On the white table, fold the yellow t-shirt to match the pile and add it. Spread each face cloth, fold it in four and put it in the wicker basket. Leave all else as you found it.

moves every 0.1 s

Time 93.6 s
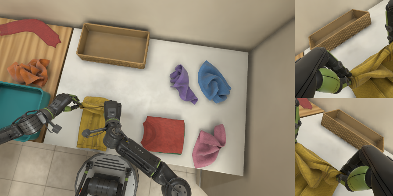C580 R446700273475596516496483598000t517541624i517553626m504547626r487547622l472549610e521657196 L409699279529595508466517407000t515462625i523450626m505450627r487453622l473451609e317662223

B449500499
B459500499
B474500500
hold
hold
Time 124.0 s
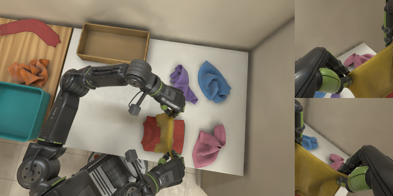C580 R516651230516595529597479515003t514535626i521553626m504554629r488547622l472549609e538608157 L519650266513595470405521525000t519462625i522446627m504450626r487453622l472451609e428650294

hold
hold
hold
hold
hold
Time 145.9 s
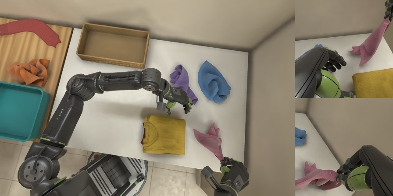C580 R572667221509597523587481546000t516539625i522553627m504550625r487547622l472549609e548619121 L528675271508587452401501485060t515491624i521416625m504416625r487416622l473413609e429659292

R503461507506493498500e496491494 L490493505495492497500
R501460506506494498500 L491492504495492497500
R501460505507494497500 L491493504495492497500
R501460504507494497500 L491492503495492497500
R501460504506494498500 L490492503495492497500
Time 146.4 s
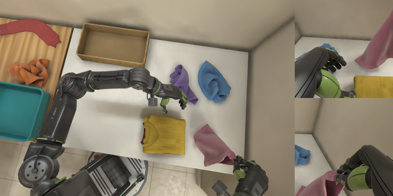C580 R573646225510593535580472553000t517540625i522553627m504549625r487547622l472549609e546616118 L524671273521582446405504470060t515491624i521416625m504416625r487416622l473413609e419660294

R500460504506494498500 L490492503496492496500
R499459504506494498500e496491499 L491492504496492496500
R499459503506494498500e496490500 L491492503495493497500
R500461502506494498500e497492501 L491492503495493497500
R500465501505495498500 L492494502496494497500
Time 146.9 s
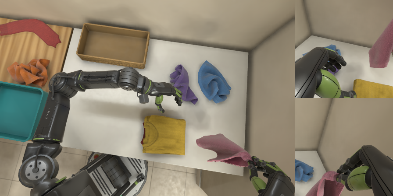C580 R574624228508589546573463558000t517540625i522554627m504549625r487547622l472549609e544611117 L520667275534575444410507456060t515491624i521416625m504416625r487416622l473413609e410661295

R500470500504496498500 L493495501496495497500
R500475500504497499500 L494495501497495497500
R500479500504497499500 L495495500498496498500
R499484499 L497496500498497499500
R499490499501499499500 L498497500
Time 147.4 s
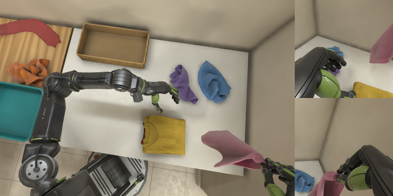C580 R574612229507585551569458560000t517540625i522554627m504549625r487547622l472549609e543610118 L518665276541571443415509449060t515491624i521416625m504416625r487416622l473413609e405661295

hold
hold
R499499499
hold
hold
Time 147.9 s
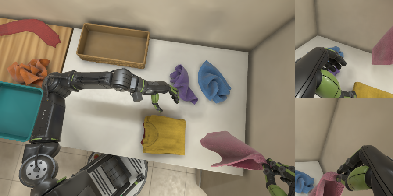C580 R574611229508585552568458560000t517540625i522554627m504549625r487547622l472549609e543609118 L517665276542571443415508448060t515491624i521416625m504416625r487416622l473413609e405661295

hold
R499499498 L500499498
hold
hold
hold
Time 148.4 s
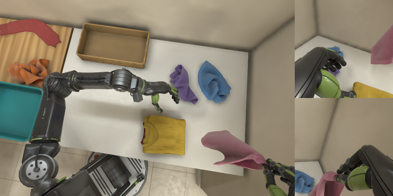C580 R574611229508585552568458560000t517540625i522554627m504549625r487547622l472549609e543609118 L518665276542571443415508449060t515491624i521416625m504416625r487416622l473413609e405661295

hold
hold
hold
hold
hold
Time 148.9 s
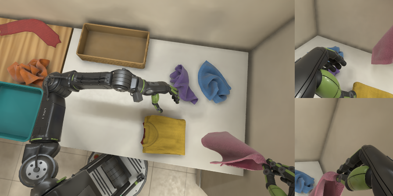C580 R574611229508585552568458560000t517540625i522554627m504549625r487547622l472549609e543609118 L518665276542571443415508449060t515491624i521416625m504416625r487416622l473413609e405661295

hold
hold
hold
hold
R499499499
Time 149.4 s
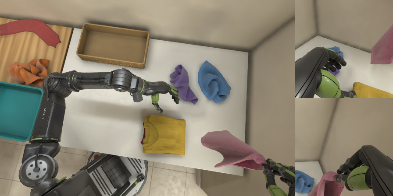C580 R574611229508585552568458560000t517540625i522554627m504549625r487547622l472549609e543609118 L518665276542571443415508449060t515491624i521416625m504416625r487416622l473413609e405661295

hold
hold
hold
hold
hold
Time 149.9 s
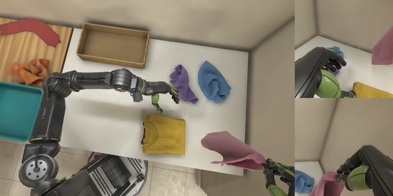C580 R574611229508585552568458560000t517540625i522554627m504549625r487547622l472549609e543609118 L518665276542571443415508449060t515491624i521416625m504416625r487416622l473413609e405661295

hold
hold
hold
hold
hold
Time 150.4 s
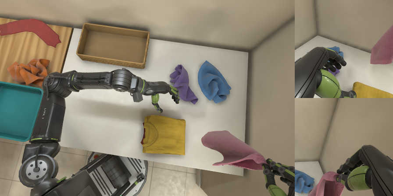C580 R574611229508585552568458560000t517540625i522554627m504549625r487547622l472549609e543609118 L518665276542571443415508449060t515491624i521416625m504416625r487416622l473413609e405661295

hold
hold
hold
hold
hold
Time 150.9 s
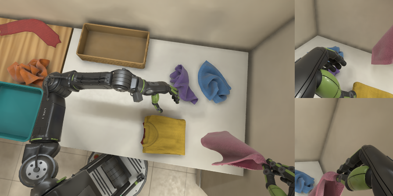C580 R574611229508585552568458560000t517540625i522554627m504549625r487547622l472549609e543609118 L518665276542571443415508449060t515491624i521416625m504416625r487416622l473413609e405661295

hold
hold
hold
hold
hold
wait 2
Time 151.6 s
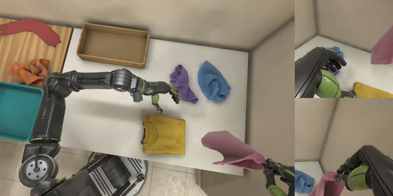C580 R574611229508585552568458560000t517540625i522554627m504549625r487547622l472549609e543609118 L518665276542571443415508449060t515491624i521416625m504416625r487416622l473413609e405661295

hold
B500500501
B499500507
B496501517
B493502529
B491503540
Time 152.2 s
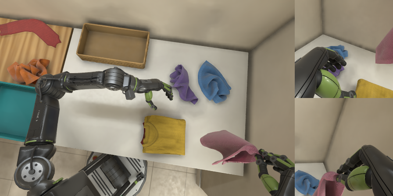C580 R570611235505585552565458563000t517540625i522554627m504549625r487547622l472549609e544610122 L512665279544571445417508445060t515491624i521416625m504416625r487416622l473413609e397661293

B490503550
B488503558
B486504566
B484504572
B483504576
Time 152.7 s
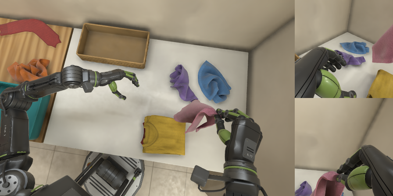C580 R541611264492585551548458577000t517540625i522554627m504549625r487547622l472549609e545609146 L473665292557571457434508426060t515491624i521416625m504416625r487416622l473413609e364661279

B483504578
B483504579
B483504578
B484504575
B485504570
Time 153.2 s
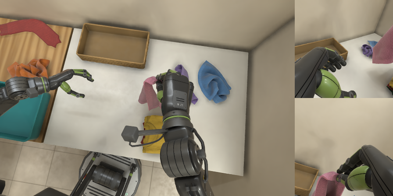C580 R500611287478585547523458588000t517540625i522554627m504548625r487547622l472549609e538609175 L427665295567571475458508410060t515491624i521416625m504416625r487416622l473413609e326661250

B487504564
B488504557
B490503547
B492502537
B495501526
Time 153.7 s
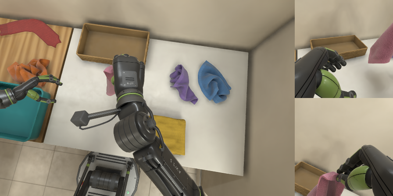C580 R473611294470585543508458590000t517540625i522554627m504548624r487547622l472549609e528609193 L400665290570570487474508404060t515491624i521416625m504416625r487416622l473413609e306661226

B497501514
hold
hold
hold
hold
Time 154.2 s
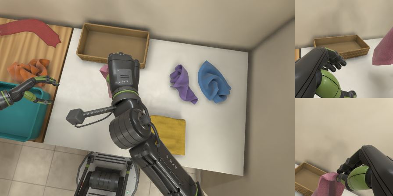C580 R470611295469585542506458590000t517540625i522554627m504548624r487547622l472549609e527609195 L397665289570571489476508403060t515491624i521416625m504416625r487416622l473413609e304661222

hold
hold
hold
hold
hold
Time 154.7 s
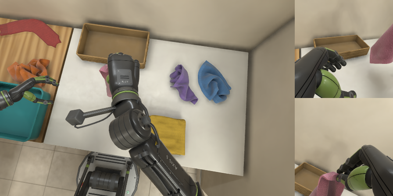C580 R470611295469585542506458590000t517540625i522554627m504548624r487547622l472549609e527609195 L397665289570571489476508403060t515491624i521416625m504416625r487416622l473413609e304661222

hold
hold
hold
hold
hold
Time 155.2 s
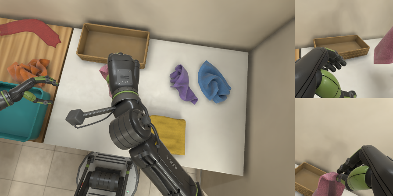C580 R470611295469585542506458590000t517540625i522554627m504548624r487547622l472549609e527609195 L397665289570571489476508403060t515491624i521416625m504416625r487416622l473413609e304661222

hold
hold
hold
hold
hold
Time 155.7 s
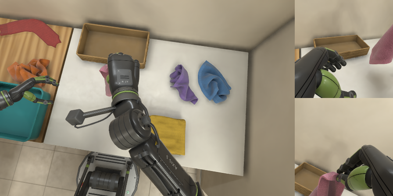C580 R470611295469585542506458590000t517540625i522554627m504548624r487547622l472549609e527609195 L397665289570571489476508403060t515491624i521416625m504416625r487416622l473413609e304661222

hold
hold
hold
hold
hold
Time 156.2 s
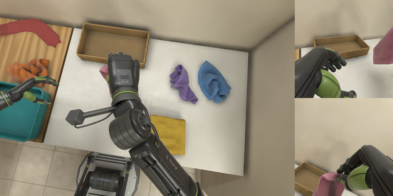C580 R470611295469585542506458590000t517540625i522554627m504548624r487547622l472549609e527609195 L397665289570571489476508403060t515491624i521416625m504416625r487416622l473413609e304661222

hold
hold
hold
hold
hold
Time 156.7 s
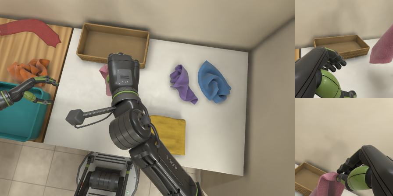C580 R470611295469585542506458590000t517540625i522554627m504548624r487547622l472549609e527609195 L397665289570571489476508403060t515491624i521416625m504416625r487416622l473413609e304661222

hold
hold
hold
hold
hold
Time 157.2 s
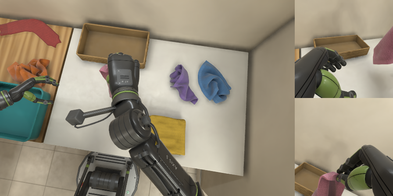C580 R470611295469585542506458590000t517540625i522554627m504548624r487547622l472549609e527609195 L397665289570571489476508403060t515491624i521416625m504416625r487416622l473413609e304661222

hold
hold
hold
hold
hold
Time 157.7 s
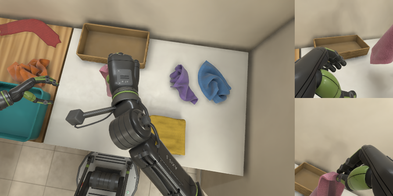C580 R470611295469585542506458590000t517540625i522554627m504548624r487547622l472549609e527609195 L397665289570571489476508403060t515491624i521416625m504416625r487416622l473413609e304661222

hold
hold
hold
hold
hold
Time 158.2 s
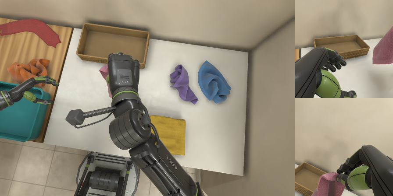C580 R470611295469585542506458590000t517540625i522554627m504548624r487547622l472549609e527609195 L397665289570571489476508403060t515491624i521416625m504416625r487416622l473413609e304661222

hold
hold
hold
hold
hold
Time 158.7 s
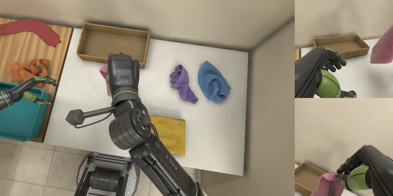C580 R470611295469585542506458590000t517540625i522554627m504548624r487547622l472549609e527609195 L397665289570571489476508403060t515491624i521416625m504416625r487416622l473413609e304661222

hold
hold
hold
hold
hold
hold
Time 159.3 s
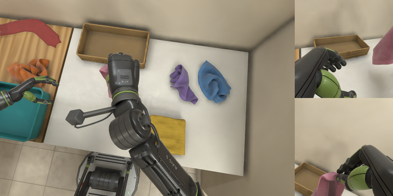C580 R470611295469585542506458590000t517540625i522554627m504548624r487547622l472549609e527609195 L397665289570571489476508403060t515491624i521416625m504416625r487416622l473413609e304661222

R500499499500502500500 L503499498500499500500t500494500i500505500m500505500r500505500l500507500
R499499500500504500500 L506499496500497499500
R498499501500505500500 L510499494499495499500t500495500i500505500m500505500r500505500
R498499502500507500500 L512499493499493499500t500496500m500501500
R498498503501510500500 L516498492499492499500t501482497i500509499m500505499
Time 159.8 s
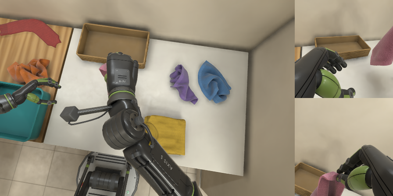C580 R469611296472585544513458590000t517540625i522554627m504548624r487547622l472549609e525608196 L400665287571570493483508402048t515484624i521421625m504421625r487421622l473420609e304661223

R498498503501512500500 L518498491499491499500t500494500i500504500m500502500
R498499503500512500500 L519498490499490498500t500504500i500499500
R498499503500512500500 L519498490498490498500
R497498504500512500500 L519499490498490498500
R497498504500512500500 L520498491499490498500
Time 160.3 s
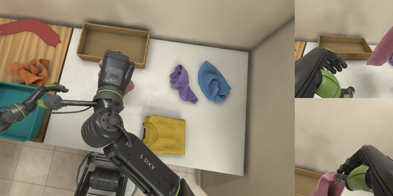C580 R468611299482585549533458585000t517540625i522554627m504548625r487547622l472549609e520603199 L411665283574567504501505400045t515483624i521423625m504423625r487421622l473420609e310663227

R497499504500512500500e484489507 L520499491499490498500
R498499504500513500500 L519498490499490498500
R498498503500513499500 L519498490499490498500e522503514
R497498503500512499500 L519498490499490498500e523502514
R497499504501512500500 L520498490499490498500
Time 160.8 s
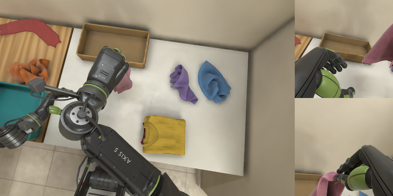C580 R467611302495585552551458575000t517540625i522554627m504549625r487547622l472549609e510598203 L421664279574565517520503402046t515484624i521423625m504423625r487421622l473420609e321666235

R497499504501512500500 L520499490499490498500
R497499504500512500500 L520499490499490499500
R497499504500512500500 L519498491500490499500
R498499503500511500500 L517498492500491498500
R498499503500509500500 L514499493500492498500
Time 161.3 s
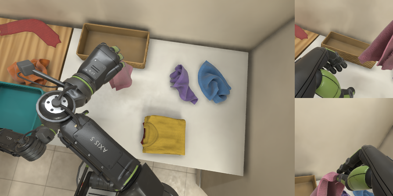C580 R466611305506585552566458562000t517541625i522554627m504549625r487547622l472549609e500596208 L431664275572562530538501408046t515484624i521423625m504423625r487421622l473420609e338668241

R498499502500507500500 L510499494500494499500
R498499500500505500500 L507499495500496499500
R499498499 L504499497
hold
hold
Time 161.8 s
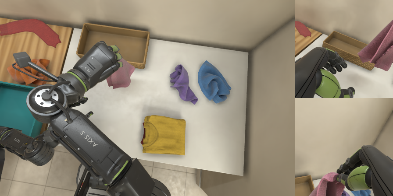C580 R466611306509585551570458557000t517541625i522554627m504549625r487547622l472549609e496595210 L434664274571561535544500410046t515484624i521423625m504423625r487421622l473420609e344669243

hold
hold
hold
hold
hold
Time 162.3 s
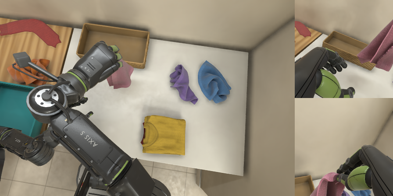C580 R466611306509585551570458557000t517541625i522554627m504549625r487547622l472549609e496595210 L434664274571561535544500410046t515484624i521423625m504423625r487421622l473420609e344669243

hold
hold
hold
hold
hold
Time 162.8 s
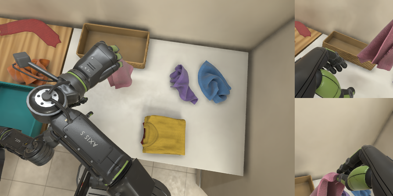C580 R466611306509585551570458557000t517541625i522554627m504549625r487547622l472549609e496595210 L434664274571561535544500410046t515484624i521423625m504423625r487421622l473420609e344669243

hold
hold
hold
hold
hold
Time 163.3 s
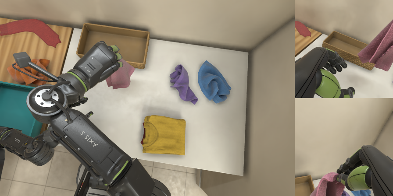C580 R466611306509585551570458557000t517541625i522554627m504549625r487547622l472549609e496595210 L434664274571561535544500410046t515484624i521423625m504423625r487421622l473420609e344669243

hold
hold
hold
hold
hold
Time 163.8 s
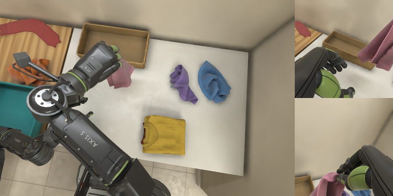C580 R466611306509585551570458557000t517541625i522554627m504549625r487547622l472549609e496595210 L434664274571561535544500410046t515484624i521423625m504423625r487421622l473420609e344669243

hold
hold
hold
hold
hold
